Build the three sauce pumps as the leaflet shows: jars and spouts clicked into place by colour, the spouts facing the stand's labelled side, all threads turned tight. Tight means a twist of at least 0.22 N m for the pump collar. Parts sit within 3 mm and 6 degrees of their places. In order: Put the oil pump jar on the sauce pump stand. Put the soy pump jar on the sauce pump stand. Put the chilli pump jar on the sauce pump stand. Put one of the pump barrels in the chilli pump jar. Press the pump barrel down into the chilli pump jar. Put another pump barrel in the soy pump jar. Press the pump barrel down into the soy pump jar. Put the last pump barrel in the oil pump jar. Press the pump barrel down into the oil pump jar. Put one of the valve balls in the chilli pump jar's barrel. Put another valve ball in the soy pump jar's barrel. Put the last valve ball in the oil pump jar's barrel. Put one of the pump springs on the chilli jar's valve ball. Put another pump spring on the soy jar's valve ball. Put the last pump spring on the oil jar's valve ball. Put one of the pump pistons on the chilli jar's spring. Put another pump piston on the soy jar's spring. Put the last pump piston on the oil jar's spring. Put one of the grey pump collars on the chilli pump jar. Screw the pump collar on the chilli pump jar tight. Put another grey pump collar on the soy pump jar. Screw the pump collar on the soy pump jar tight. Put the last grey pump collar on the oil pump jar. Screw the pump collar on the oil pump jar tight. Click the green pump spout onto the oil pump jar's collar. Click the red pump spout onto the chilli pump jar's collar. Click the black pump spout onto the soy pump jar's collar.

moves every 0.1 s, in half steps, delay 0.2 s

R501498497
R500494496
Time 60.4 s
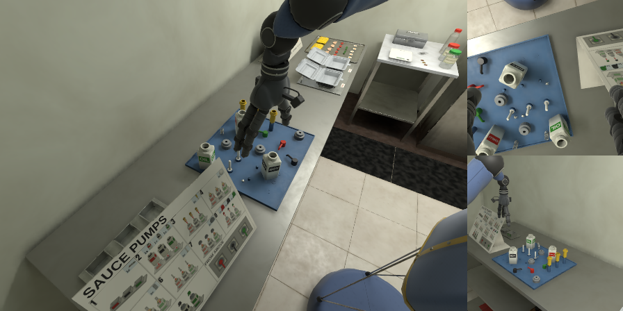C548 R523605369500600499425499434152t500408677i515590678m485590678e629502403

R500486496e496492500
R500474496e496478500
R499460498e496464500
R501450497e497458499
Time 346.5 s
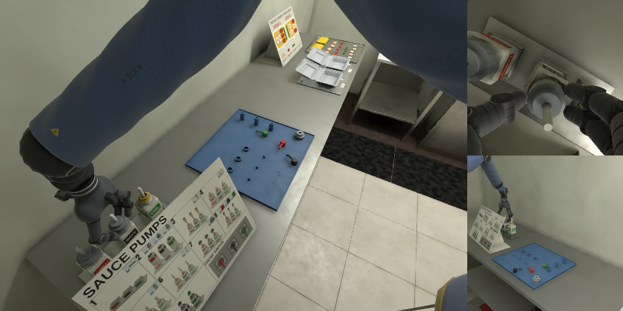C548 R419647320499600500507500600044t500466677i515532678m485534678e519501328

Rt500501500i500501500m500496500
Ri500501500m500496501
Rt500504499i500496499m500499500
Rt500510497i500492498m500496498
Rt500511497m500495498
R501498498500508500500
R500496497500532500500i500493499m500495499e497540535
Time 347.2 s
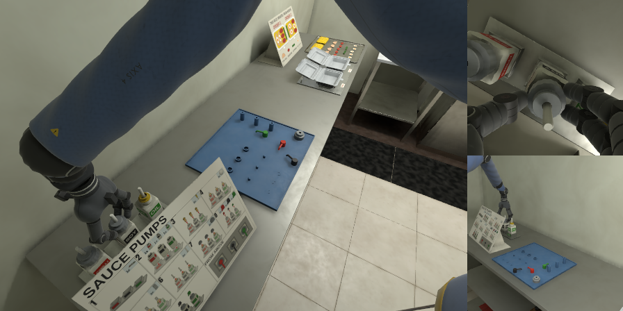C548 R419647320500600500507500600039t500469677i515531678m485530678e519501328

R500496497500560500500e498562558
R500498500500590500500i500492498m500493498
R500496500500608500500t500511497i500491498m500492498
R498496499502618501500t500512496i500490497m500492498
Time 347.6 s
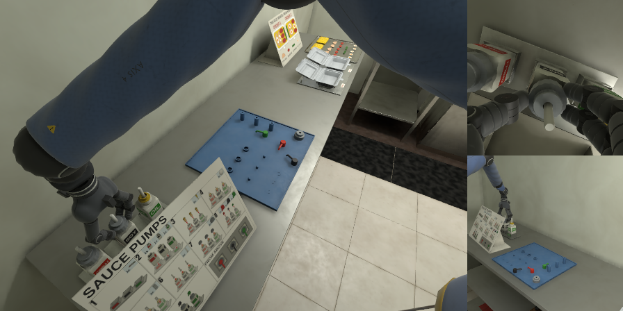C548 R419647320499600500536500593039t500469677i515531678m485531678e519509338

R500496500502618501500
R500496500500616500500
R500496500500612500500
R502496501501602498500i500491498
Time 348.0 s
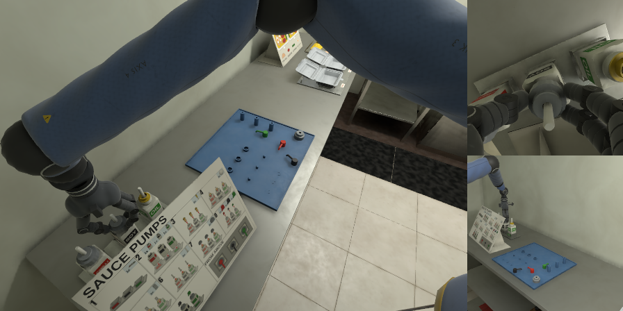C548 R419647320499600500593500536038t500469676i515530678m485530678e520519345

R503496500501592498500e494536505
R503496500502592501500
R503496500502598501500e497532508
R504496501502604501500
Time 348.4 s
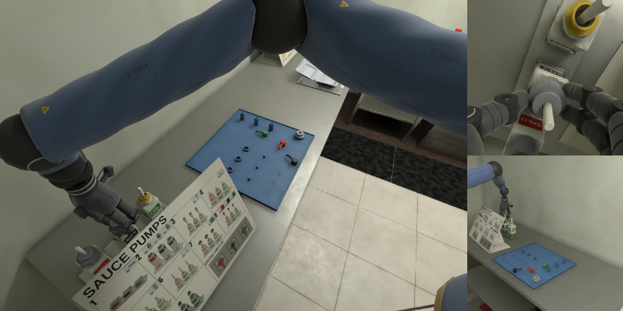C548 R419647321500600500594499465038t500469676i515530678m485530678e520526349

R504496501500606500500
R506494499500608500500
R506494499501606498500
R504496498503604500500
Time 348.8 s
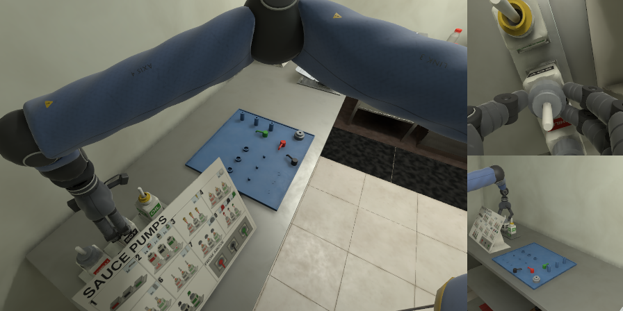C548 R419647321500600499544499410038t500469676i515530678m485530678e520534353

R505496496502602501500e496532502
R505494496502602501500
R505494496500602500500
R503494495500602500500
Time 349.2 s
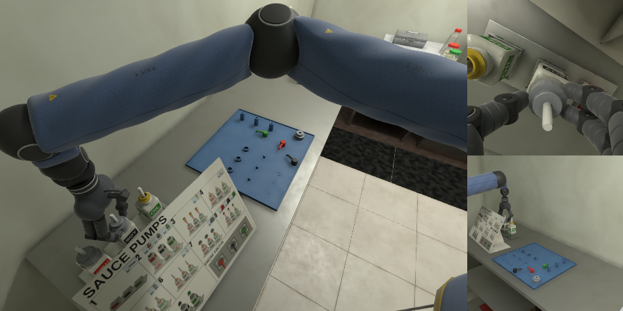C548 R419647321500600499471499404038t500470676i515531678m485531678e521540355

R503494495503602500500
R505494493503602500500e493528493
R503494492500600500500e495516494
R502494494500598500500e496510495
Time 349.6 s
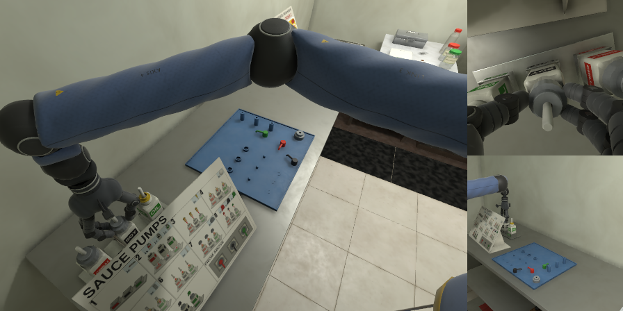C548 R420648321500600500414500449038t500470676i515531678m485531678e521547357

R502494494500598500500e494504491
R502494494502592501500e494498491
R502494494502574501500e494484488
R501494496500552500500e492478484
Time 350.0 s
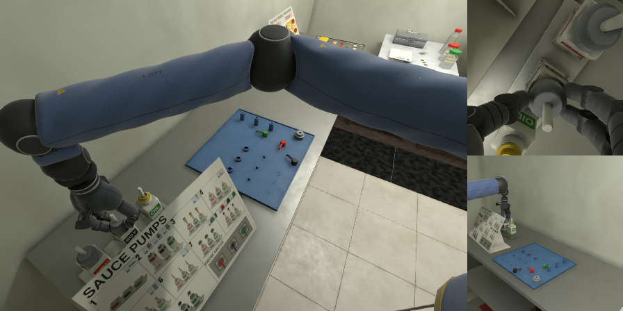C548 R420648321500600499402500518038t500470676i515531678m485531678e521547357

R501494496500526500500
hold
hold
hold
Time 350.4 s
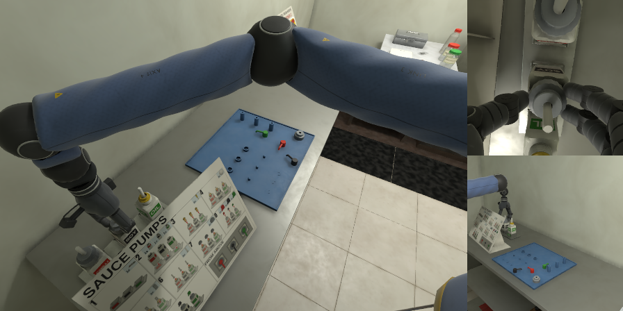C548 R420648320499600500412499548038t500470676i515531678m485531678e521544357

hold
hold
R501492496
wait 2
Rt500507499i500494499m500495499
Rt500501500i500499500m500499500e494488488
R501492496t500499500i500501500m500501500
Rt500498500i500502500m500502500
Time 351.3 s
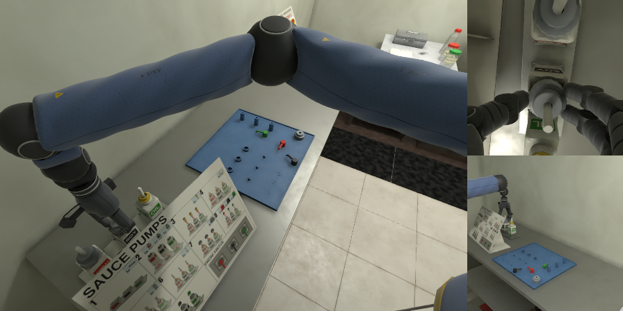C548 R420648320499600500412500547039t500469677i515531678m485531678e521543356

R502494497t500497500i500504500m500503500
Rt500494500i500505500m500505500
Rm500505500
Rm500503500
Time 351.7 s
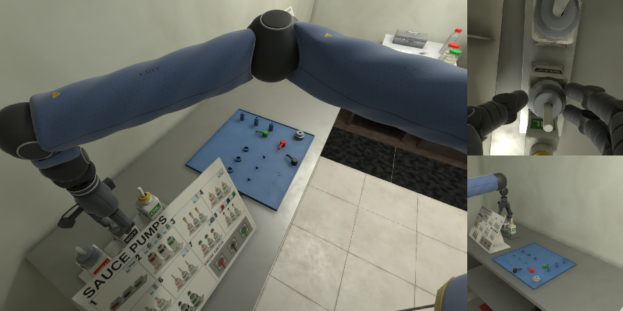C548 R420647320499600500412500547045t500466677i515534679m485534678e521541356

Rm500500499
Rm500499500
R502498497500492500500i500500499e492490487
R501498498500468500500e492492487
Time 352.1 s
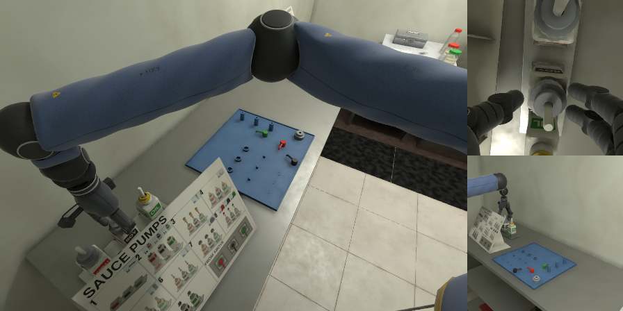C548 R420647320499600500412500547053t500462677i515537679m485537678e521541356

R501496498500440500500
R501498498498416499500
R502498501500402500500
R502498501500396500500e494470484
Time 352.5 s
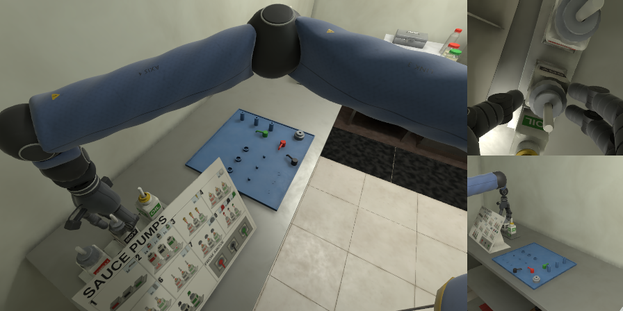C548 R420647320500600499401500510053t500462677i515537678m485537678e521538355

R500498500500394500500
R500496497500392500500
R500498497500392500500e491470474
R500496500501394498500
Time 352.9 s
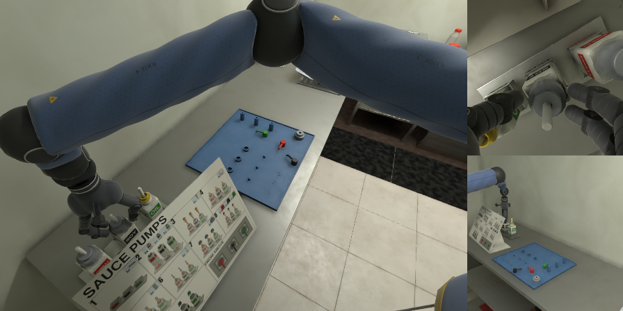C548 R420647321500600499421499439053t500462677i515537678m485537678e521531353

R500496500500394500500
R500496497500392500500e494464471
R498498499500390500500
R498496496500388500500
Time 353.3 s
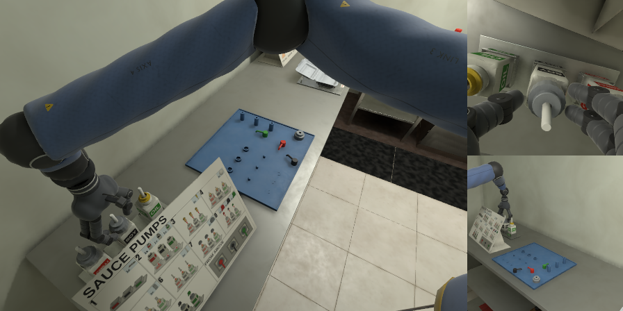C548 R420647321500600500487500401053t500462677i515537678m485537678e520522348

R500498497500384500500e493466465
R500496497500382500500
R500498497500382500500
R499498494500382500500e492464453
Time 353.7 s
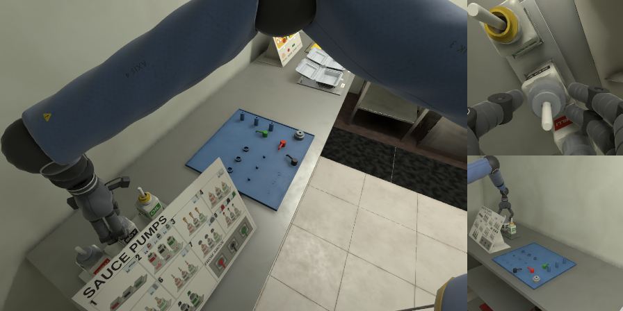C548 R419647321500600500564500424053t500462677i515537678m485537678e519513341

R501498496500384500500
R501496496500386500500
R502496497500392500500
R502496494498398499500e495486469
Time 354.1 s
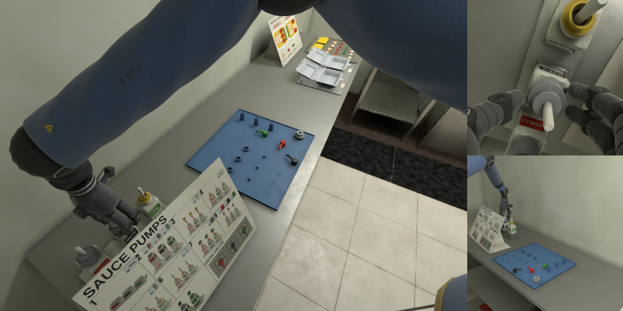C548 R419647321500600501600500497053t500462677i515537678m485537678e519505332

R501496496500402500500e495500487
R502498494500402500500e497508500
R502498497500402500500e496510502
R504498498498402499500e497508500
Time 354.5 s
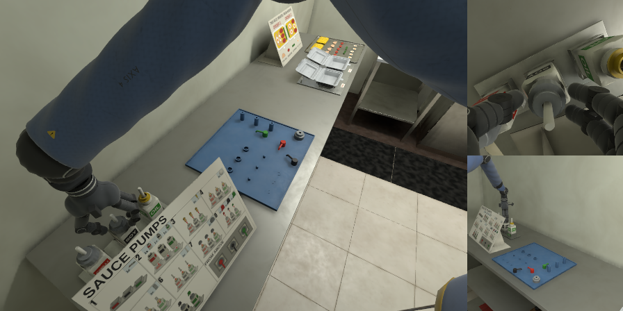C548 R419647320500600501576500565053t500462677i515537678m485537678e519501328

R504498498498406499500e496508499
R502496497500422500500e497508500
R502496494500444500500
R501498496500470500500e496510499
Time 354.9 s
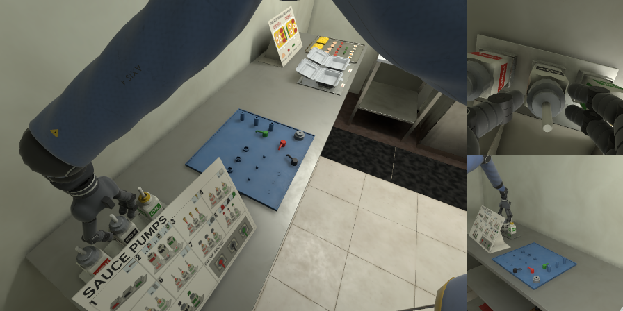C548 R419647320500600500521500598053t500462677i515537678m485537678e519501328

hold
R501498498
hold
hold
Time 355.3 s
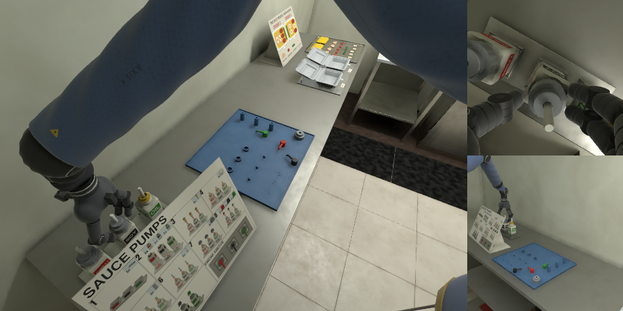C548 R419647320500600500508500600053t500462677i515537678m485537678e519501328

hold
R501498498
R501500498
hold
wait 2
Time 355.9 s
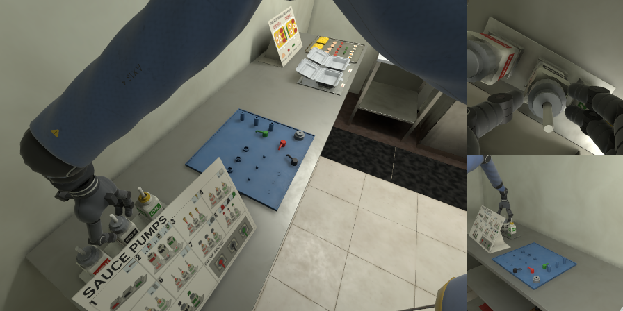C548 R419647320500600500508500600053t500462677i515537678m485537678e519501328

Rt500506500i500496500m500495500
hold
Rt500506500i500496500m500495500
Rt500506500i500496500m500495500
Rt500501500i500496500m500495500
Ri500496501m500499500
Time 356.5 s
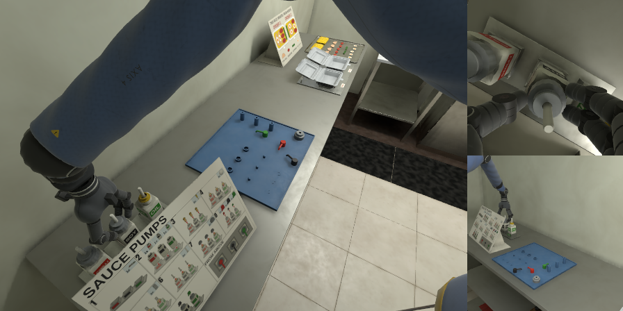C548 R419647320500600500508500600041t500468677i515533678m485532678e519501328

Rt500504499i500499500m500497499
Rt500510497i500496499m500494498
Rt500513496i500494498m500492498
hold
R501496498500506500500i500493498m500492498
R500496497500528500500e497538532
R500496497500556500500e498562558
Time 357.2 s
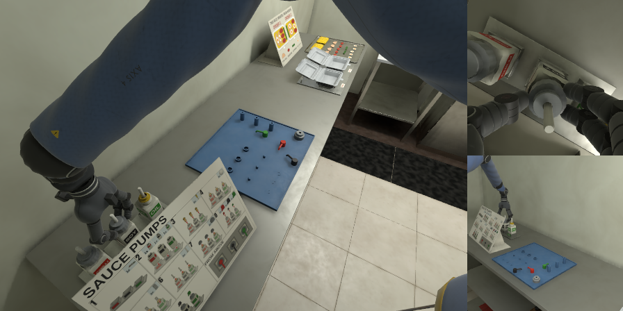C548 R419647320500600500509500600039t500470676i515531678m485530678e519501328

R500496500500586500500
R498496499502608501500t500512497i500491498m500490498
R498496499502618501500i500492498
R500496500502618501500
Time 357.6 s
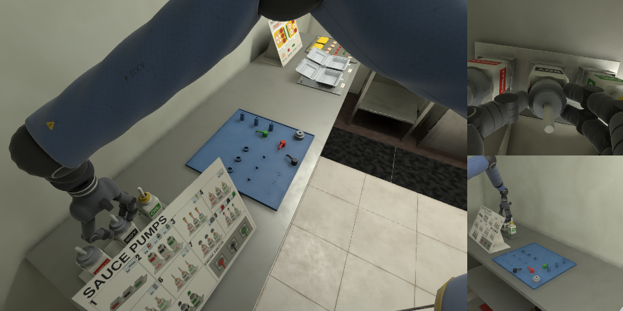C548 R419647320500600500561500579038t500470676i515531678m485530678e519511339

R500496500500616500500
R500496500500612500500
R502496501500602500500
R503496500503592500500e494536505
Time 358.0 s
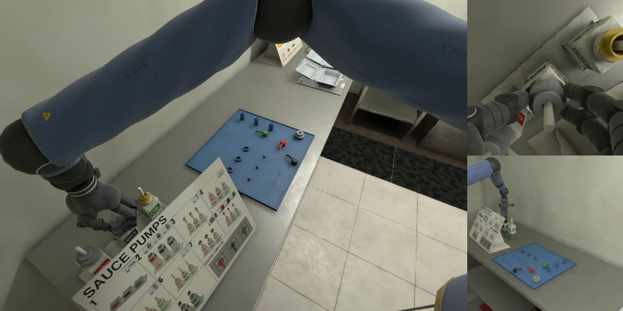C548 R419647320500600500600500508038t500470677i515531678m485530678e520521347

R503496500503592500500e494528501
R503496500502598501500
R503494500500604500500
R504494501500606500500
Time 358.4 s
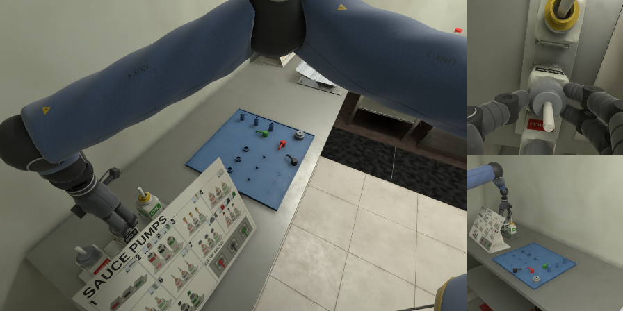C548 R419648321500600500582500442038t500470677i515531678m485530678e520528350

R506494499500608500500
R505494496502606501500e495536504
R505494496503604500500
R505494496501602498500
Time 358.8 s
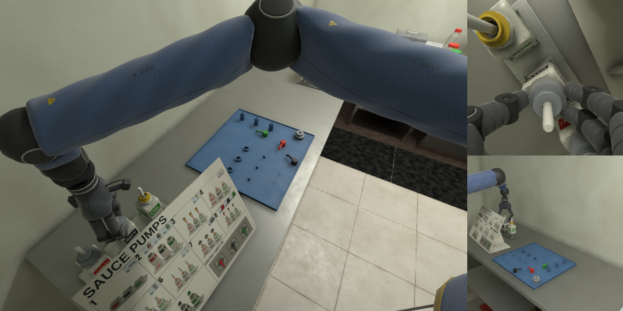C548 R419648321500600499518499402038t500470677i515531678m485530678e520536354

R505494496500602500500
R506492495500602500500
R505492493502604501500e497530500
R501494496502604501500m500488496e495528497
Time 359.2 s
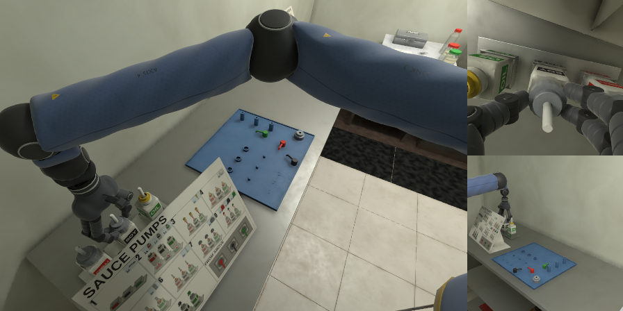C548 R420648321500600499448499415038t500470677i515530678m485531679e521543356

R501496496500602500500
R501498496500600500500e495520494
R500498497500600500500
R501498496502602501500e496508495
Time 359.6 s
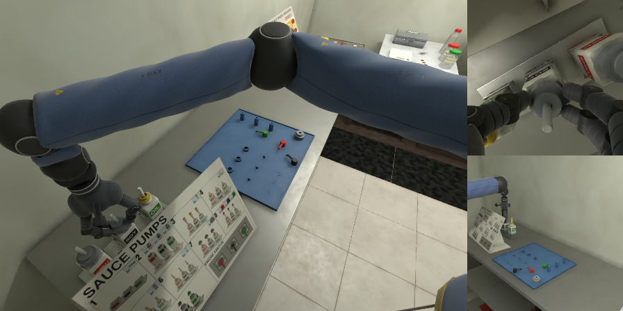C548 R420647321500600499404500471038t500470677i515530677m485531678e521547357

R502500497502596501500e494498491
R502500494500580500500e494482488
R501502498500558500500e495480489
R502500501500532500500
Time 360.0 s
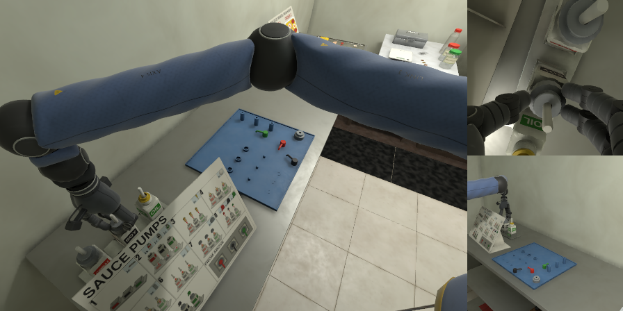C548 R420647320500600500406500535038t500471677i515529677m485532678e521545356

hold
hold
hold
R503500500500516500500e494494491
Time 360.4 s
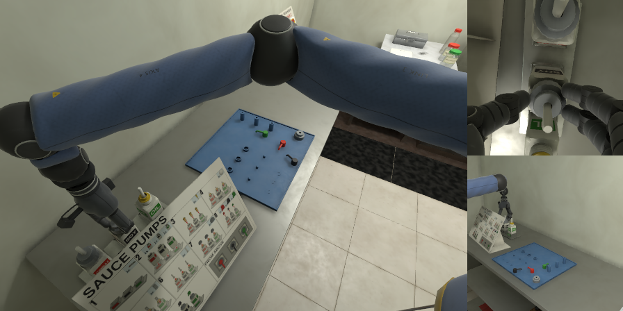C548 R420647320500600499412500547037t500470677i515529677m485532678e521543356

R503500500500532500500e494484488
R503500500501538498500e495482487
R503502500501534498500i500496499e495486487
R504502501500522500500
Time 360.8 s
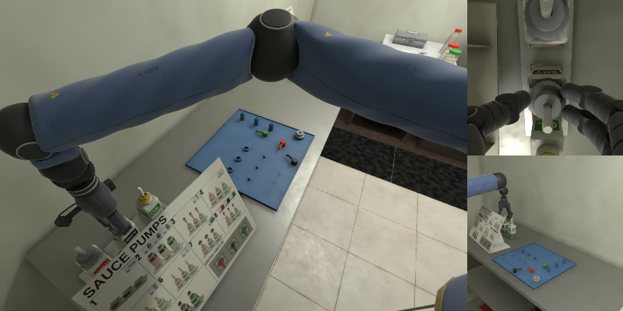C548 R420647320500600499421500561036t500471676i515528677m485532678e521540355

hold
hold
hold
Rt500506499i500497500m500494499
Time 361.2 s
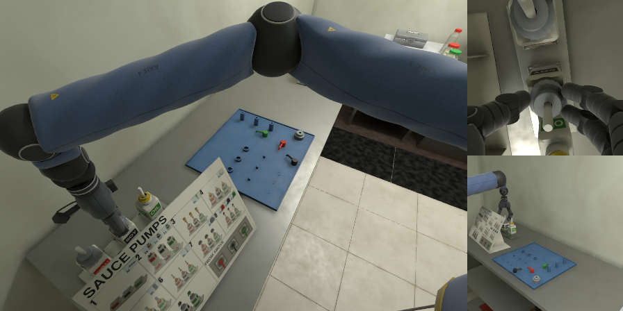C548 R420647320499600499427500568037t500471676i515529677m485532678e521538355

Rt500501500i500500501m500499500e494492488
Rt500499500i500502500m500501500
Rt500497500i500503500m500503500
R502502497t500497500i500504500m500504500
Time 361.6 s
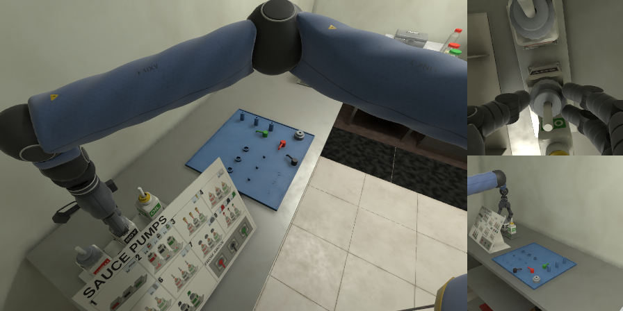C548 R420647320499600499427500568039t500469677i515530677m485532678e521536355

Rt500491500i500507500m500507500
Ri500508501m500504500
Ri500504501
hold
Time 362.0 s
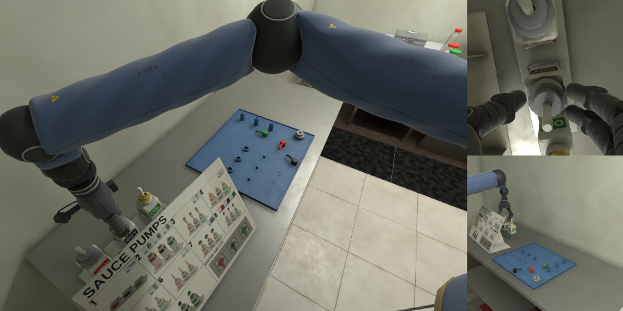C548 R420647320500600499427500569054t500462677i515537678m485538678e521536355

hold
R502488497e494490488
R502472497e495476487
R501448496e499476492
